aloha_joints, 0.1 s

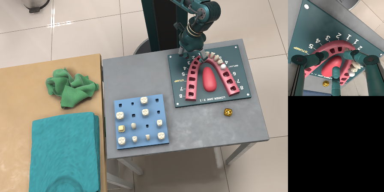R joints -41 -9 109 -30 -110 -64, 295 136 89, 7 18 -98, -17 97 17, 37, tips 0 -27 152, 24 14 152, -23 13 152. Torso joints 824. Base. Camera 868 64 1110, -36 -13 -92, -3 99 -12
[-0.717, -0.149, 1.894, -0.527, -1.921, -1.119, 0.25, 0.000, -0.027, 0.152, 0.024, 0.014, 0.152, -0.023, 0.013, 0.152, 0.824, 0.000, 0.000, 0.000]

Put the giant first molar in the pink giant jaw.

[-0.487, -0.107, 1.878, -0.534, -1.920, -1.205, 0.26, 0.000, -0.027, 0.153, 0.024, 0.014, 0.152, -0.024, 0.014, 0.152, 0.824, 0.000, 0.000, 0.000]
